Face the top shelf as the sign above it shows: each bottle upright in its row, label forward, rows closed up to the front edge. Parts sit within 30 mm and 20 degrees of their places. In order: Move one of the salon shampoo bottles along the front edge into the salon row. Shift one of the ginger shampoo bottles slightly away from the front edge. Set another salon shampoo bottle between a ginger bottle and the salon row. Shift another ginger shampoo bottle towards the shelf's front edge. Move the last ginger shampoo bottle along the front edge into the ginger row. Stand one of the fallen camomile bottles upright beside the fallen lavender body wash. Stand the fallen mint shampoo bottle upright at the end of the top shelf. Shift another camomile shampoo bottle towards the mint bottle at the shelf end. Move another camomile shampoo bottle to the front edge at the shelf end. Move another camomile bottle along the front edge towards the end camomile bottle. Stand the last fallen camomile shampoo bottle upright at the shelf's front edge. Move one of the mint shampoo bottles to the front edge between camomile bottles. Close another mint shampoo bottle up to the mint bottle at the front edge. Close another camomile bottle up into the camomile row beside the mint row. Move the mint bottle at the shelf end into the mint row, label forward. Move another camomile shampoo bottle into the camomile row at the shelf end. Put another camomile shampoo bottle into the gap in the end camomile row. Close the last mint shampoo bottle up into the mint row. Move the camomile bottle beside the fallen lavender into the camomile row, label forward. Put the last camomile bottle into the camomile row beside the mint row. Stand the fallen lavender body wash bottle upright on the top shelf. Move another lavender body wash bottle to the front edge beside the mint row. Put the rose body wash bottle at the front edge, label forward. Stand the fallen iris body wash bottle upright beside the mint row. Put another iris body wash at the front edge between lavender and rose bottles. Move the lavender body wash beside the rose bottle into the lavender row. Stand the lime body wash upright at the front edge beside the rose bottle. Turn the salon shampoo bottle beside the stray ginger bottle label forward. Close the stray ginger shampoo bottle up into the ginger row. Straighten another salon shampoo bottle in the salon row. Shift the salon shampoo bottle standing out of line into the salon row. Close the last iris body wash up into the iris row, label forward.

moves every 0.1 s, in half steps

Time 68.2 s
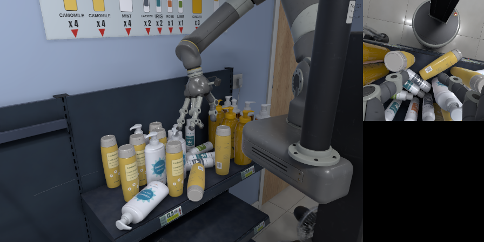C519 R521581484523597488438505422058t500458676i530623659m500539678r470625657e584458468

R402494413509428516500t500501500i500502498m500498500r500500501e455486479
R402498411508428516500t500510499i500500499m500487498r500496503e453492484
R404506412508430516500t500501501i500505495m500502501r500501499e452500491
R407512413506432517500t500506499i500503497m500493499r500501499e451508498
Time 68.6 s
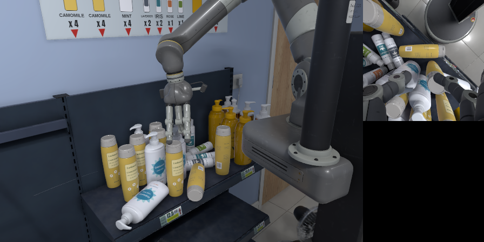C519 R500582465513599505488507401044t500464675i530619662m500531677r470620661e573456464

R412522415501436517500t500498501i500505496m500505502r500505496
R418530419499440516500m500504501r500505496
R429542423496444515500
R435552426492446517500i500504496
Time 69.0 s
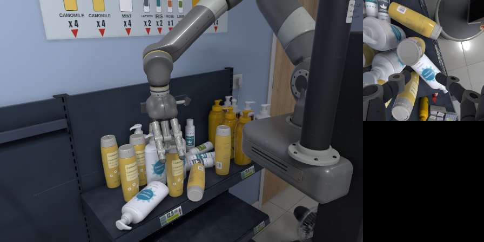C519 R482590447499600507533507406048t500463676i530622659m500534678r470623658e560461466

R440564427490446516500
R441576424487446515500m500501500e440574537
R440584431484450512500i500504496e438592542
R439586440482452508500
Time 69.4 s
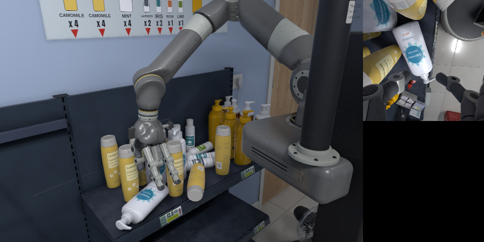C519 R470604432490599496564503423049t500463676i530621660m500535678r470623658e546476473

R439584453481454507500
R439580464480460505500
R452562478484470503500
R468544488489480501500
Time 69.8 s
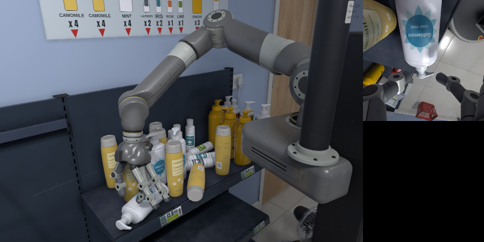C519 R457621422492598479585496448050t500463676i530621660m500535678r470623658e534498478

R479528492494486501500
R485520496494490501500
R491512500
hold
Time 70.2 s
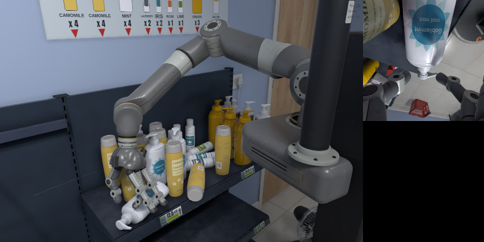C519 R454625421494597475588494454050t500463676i530621660m500535678r470623658e531505478

hold
hold
R497532493
R495562485t500505500i500503497m500496500e475544494
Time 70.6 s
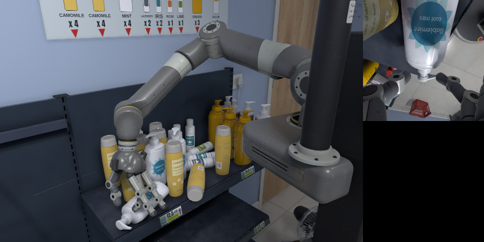C519 R454630420493597475588494453049t500463676i530621660m500535678r470623658e530506478

R497564484t500512500m500488500e478546495
R497548488t500513500m500488500
R499524494t500513500i500504496m500488500
Rt500502499i500504496m500496499
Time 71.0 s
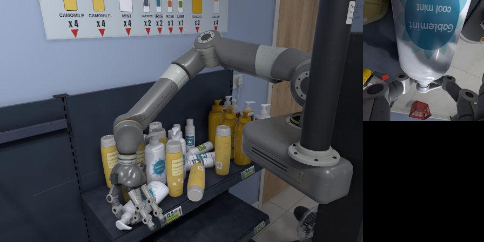C519 R453638418493597475588494453031t500473677i530620661m500527679r470623658e526514477

R502504499t500511496i500502498m500480493r500499501
Rt500521491i500498501m500465484r500495504
R502504499t500527488i500495504m500458479r500492507
Ri500494504m500459480r500492507
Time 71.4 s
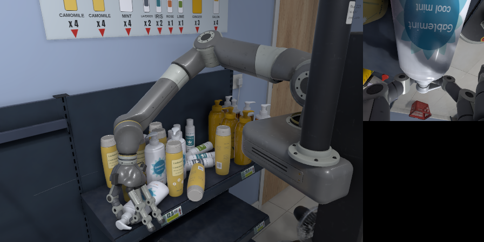C519 R453638418493597476588495453028t500474675i530613667m500525677r470617663e526514477

Rt500527488i500496503m500458480r500492506
Ri500498502r500493505
Rr500495503
hold
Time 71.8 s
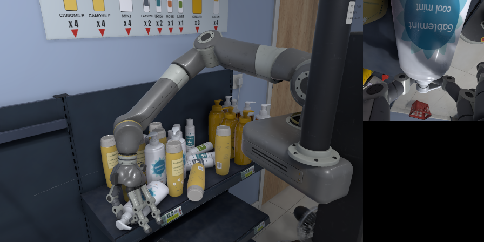C519 R453638418493597475588495453028t500474675i530609670m500525677r470605672e526514477

Ri500498501
R504502498i500496502
R504498498
R504490498i500495502r500505497
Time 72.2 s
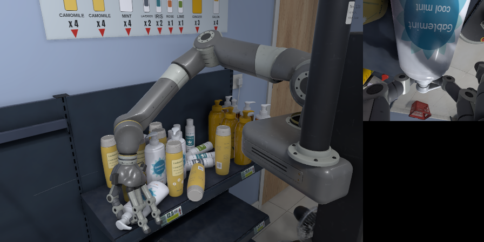C519 R453638418493597476588494453028t500474675i530605672m500525678r470602674e527513477

R502470499496500502500i500495503
R501450502495500503500i500494503
R502438504495500503500
R502430504493500503500
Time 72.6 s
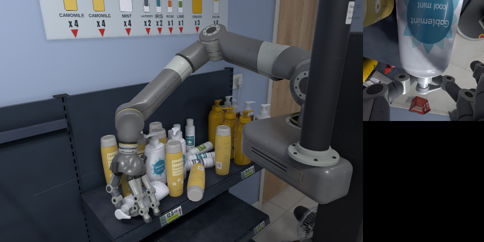C519 R454627418491596472588494454028t500474675i530598675m500525678r470607671e531509479

R504428505493500503500i500497501e538476520
R505430506493500503500
R505432506493500503500i500497501
R504434509491500504500
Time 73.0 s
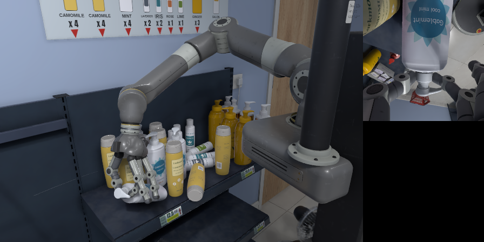C519 R454612419488594467589495454027t500474675i530595676m500525678r470607671e539503483

R505434511491500504500
R509434516489500505500
R512438521487500506500
R514444526484500509500
